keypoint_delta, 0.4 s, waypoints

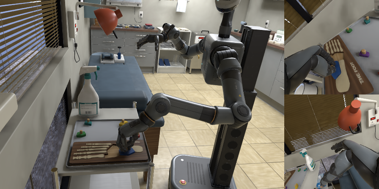R 52 284 1388, -35 54 -76, -94 -17 31, 96, tips 17 -13 122, 29 106 124, 6 107 125, -18 107 121. L -26 552 733, -7 100 -1, 96 7 29, 1, tips 17 -37 123, 24 -55 125, 6 -55 125, -13 -42 57. Camera 1414, 3 40 92, 100 -6 0

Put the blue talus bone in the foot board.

R500500500 L500503500504501501496500499t500502500i500498500m500498500r500500500
